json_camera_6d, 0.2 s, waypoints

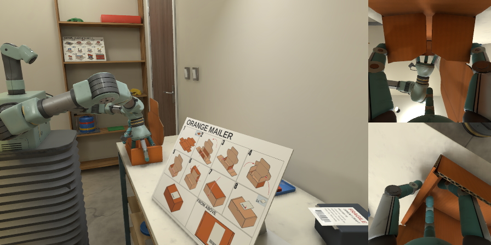R -175 159 1192, 22 97 12, -27 -5 96, 37, tips 0 -26 147, 23 14 147, -22 13 147. L -231 57 1348, 32 53 -79, 77 34 54, 142, tips 0 88 144, 77 -46 143, -68 -39 147. Base. Camera 451, -2 -97 -23
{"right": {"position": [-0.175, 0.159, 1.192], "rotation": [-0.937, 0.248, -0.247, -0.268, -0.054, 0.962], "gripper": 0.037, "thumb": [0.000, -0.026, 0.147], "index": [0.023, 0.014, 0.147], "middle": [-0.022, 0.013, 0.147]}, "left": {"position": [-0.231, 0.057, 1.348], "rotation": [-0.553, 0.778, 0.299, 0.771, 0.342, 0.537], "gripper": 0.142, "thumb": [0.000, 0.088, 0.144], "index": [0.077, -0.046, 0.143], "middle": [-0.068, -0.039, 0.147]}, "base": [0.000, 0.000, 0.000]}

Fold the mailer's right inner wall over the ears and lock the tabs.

{"right": {"position": [-0.166, 0.149, 1.190], "rotation": [-0.887, 0.419, -0.196, -0.270, -0.125, 0.955], "gripper": 0.003, "thumb": [0.000, -0.011, 0.140], "index": [0.007, 0.004, 0.138], "middle": [-0.006, 0.004, 0.138]}, "left": {"position": [-0.232, 0.057, 1.348], "rotation": [-0.554, 0.777, 0.301, 0.772, 0.343, 0.536], "gripper": 0.140, "thumb": [0.000, 0.083, 0.146], "index": [0.073, -0.041, 0.145], "middle": [-0.068, -0.039, 0.147]}, "base": [0.000, 0.000, 0.000]}
